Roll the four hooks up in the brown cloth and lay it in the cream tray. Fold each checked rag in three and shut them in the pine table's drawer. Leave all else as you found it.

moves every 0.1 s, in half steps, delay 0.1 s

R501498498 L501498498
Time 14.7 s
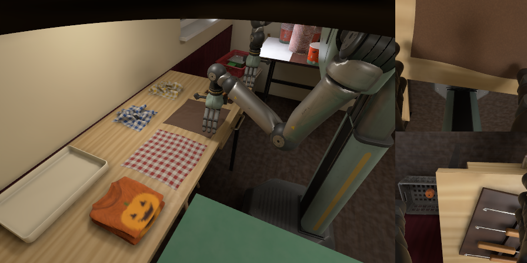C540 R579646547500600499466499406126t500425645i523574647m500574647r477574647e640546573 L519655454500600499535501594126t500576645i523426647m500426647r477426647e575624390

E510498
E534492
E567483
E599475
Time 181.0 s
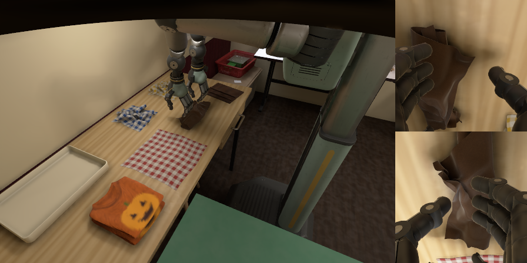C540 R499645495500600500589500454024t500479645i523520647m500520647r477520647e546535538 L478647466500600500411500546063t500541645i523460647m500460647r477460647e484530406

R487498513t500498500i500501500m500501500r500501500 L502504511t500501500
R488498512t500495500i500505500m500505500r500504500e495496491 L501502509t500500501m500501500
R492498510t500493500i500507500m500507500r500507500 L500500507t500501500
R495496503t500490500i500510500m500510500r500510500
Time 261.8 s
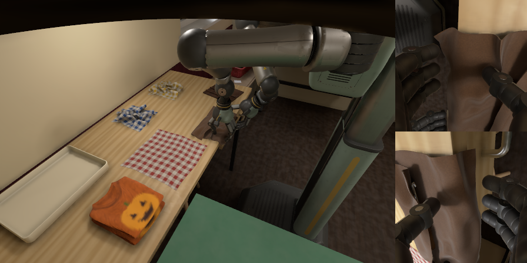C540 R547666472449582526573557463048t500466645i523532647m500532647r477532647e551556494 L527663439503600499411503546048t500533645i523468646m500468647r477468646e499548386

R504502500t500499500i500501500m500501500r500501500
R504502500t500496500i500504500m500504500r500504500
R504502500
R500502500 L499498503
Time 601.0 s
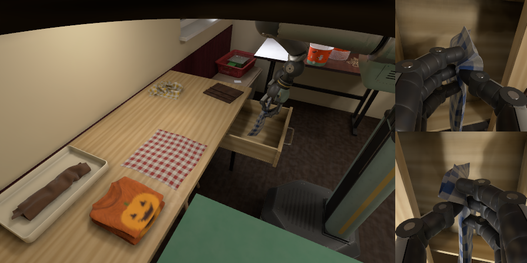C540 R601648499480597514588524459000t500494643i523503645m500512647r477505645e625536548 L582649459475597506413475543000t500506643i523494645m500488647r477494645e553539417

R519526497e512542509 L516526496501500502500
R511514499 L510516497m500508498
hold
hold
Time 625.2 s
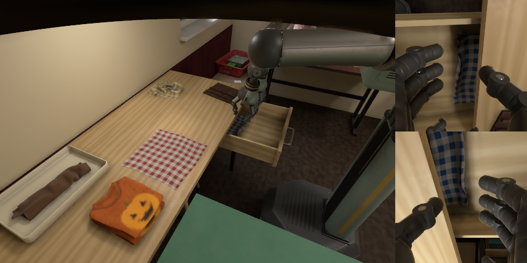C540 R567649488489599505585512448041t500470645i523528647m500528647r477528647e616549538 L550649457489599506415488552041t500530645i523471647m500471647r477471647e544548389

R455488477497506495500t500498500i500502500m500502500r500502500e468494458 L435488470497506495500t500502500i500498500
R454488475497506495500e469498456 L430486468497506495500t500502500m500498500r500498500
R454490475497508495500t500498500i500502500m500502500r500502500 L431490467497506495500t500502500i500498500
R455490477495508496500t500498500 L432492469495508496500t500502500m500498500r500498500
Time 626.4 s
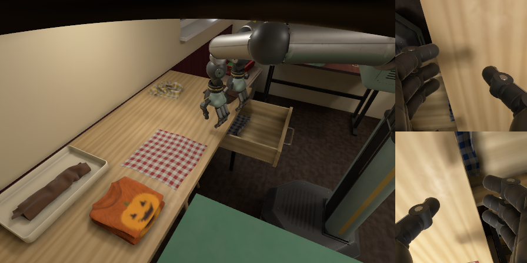C540 R545645476501600499577499437049t500466645i523533647m500533647r477533647e601544514 L517645442500600500422500563049t500534645i523467647m500467647r477467647e543542380

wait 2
R503498501 L503498501
L504498503
R504498503
hold
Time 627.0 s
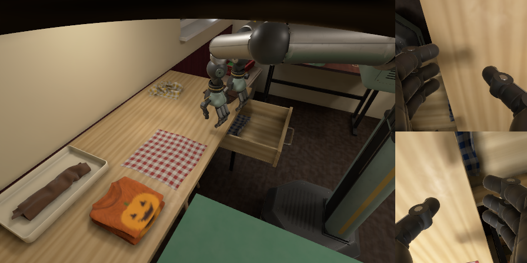C540 R545645477500600499578499437049t500466645i523533647m500533647r477533647e601544514 L517645442500600500422500563049t500534645i523467647m500467647r477467647e543542381

hold
hold
B502501501
B509505505
B517511511
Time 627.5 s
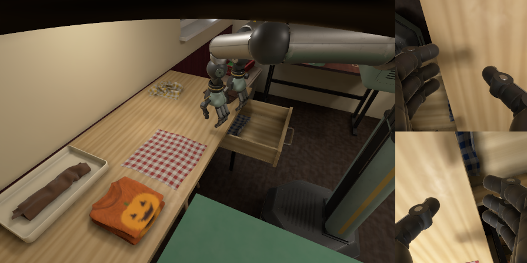C540 R544644476500600499578500437049t500466645i523533647m500533647r477533647e599544514 L516644442500600500422500562049t500534645i523467647m500467647r477467647e542542380

B526517516
B533521520
B539525524
B544528526
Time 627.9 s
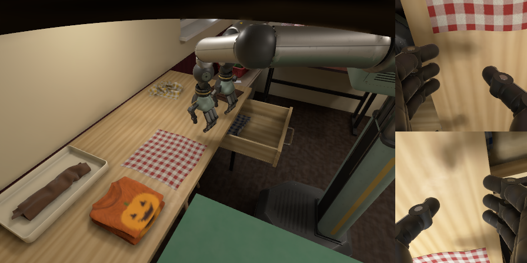C540 R527645468500600499581499441049t500466645i523533647m500533647r477533647e584544509 L502645432500600500419500558049t500534645i523467647m500467647r477467647e533542374

R504496498 B547530528
B546530529
B546530529
B545529528
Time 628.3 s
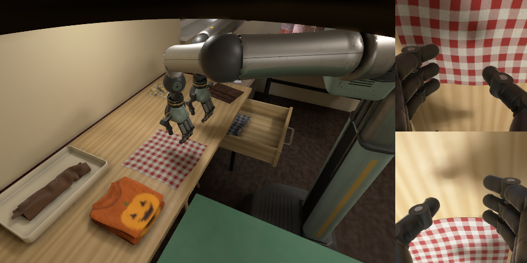C540 R496645450501600500586499449049t500466645i523533647m500533647r477533647e546544496 L474645412500600500414500550049t500534645i523467647m500467647r477467647e509542355

B542528526
B537524523
L503498501 B530519519
B524515515
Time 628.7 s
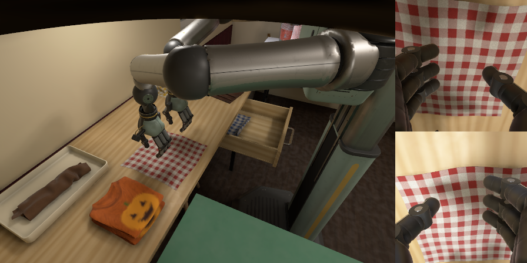C540 R477645435501600500589499455049t500466645i523533647m500533647r477533647e526544486 L457645396500600500410500545049t500534645i523467647m500467647r477467647e498542343

B516510509
hold
hold
hold
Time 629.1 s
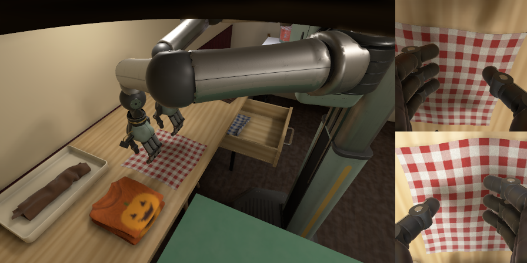C540 R470645430501600500590499457049t500466645i523533647m500533647r477533647e516544481 L451645391500600500409500543049t500534645i523467647m500467647r477467647e491542337

hold
hold
hold
hold
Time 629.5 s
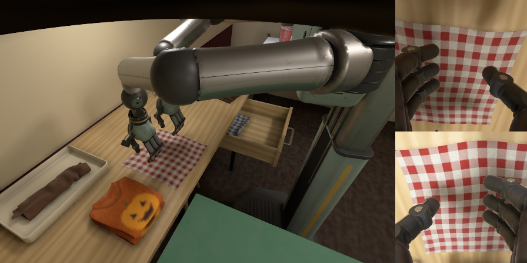C540 R470645431501600500590499457049t500466645i523533647m500533647r477533647e516544481 L452645391500600500409500543049t500534645i523467647m500467647r477467647e492542337

hold
hold
hold
R503508503 L501508504
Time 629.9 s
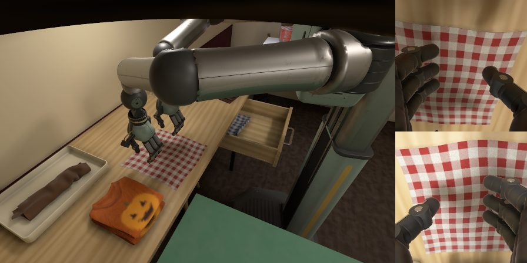C540 R470645431501600500590499457049t500466645i523533647m500533647r477533647e516544481 L452645391500600500409500543049t500534645i523467647m500467647r477467647e491542337

R502518506 L498518507
R502524508 L498526509
R502528508 L497532511499500498500
R502532508499500498500 L497534511
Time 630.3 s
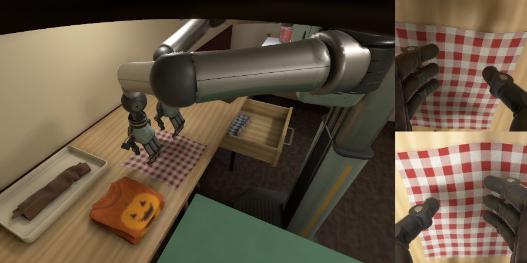C540 R470649432501600500590499457049t500466645i523533647m500533647r477533647e516546481 L451649392501600500409501543049t500534645i523467647m500467647r477467647e491544339

R503534510 L497534513
R502532508 L497534511498502501500
R502530508 L497532511
R502524508 L499526511
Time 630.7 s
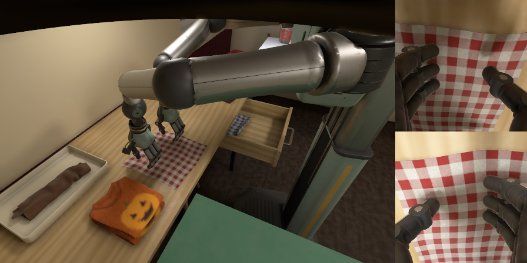C540 R470657433502600499590498457049t500466645i523533647m500533647r477533647e516551480 L450657395502600499410502543049t500534645i523467647m500467647r477467647e491549345

R502520506 L498520509500500500500
R503510503500502500500 L501510504
L502502501
hold
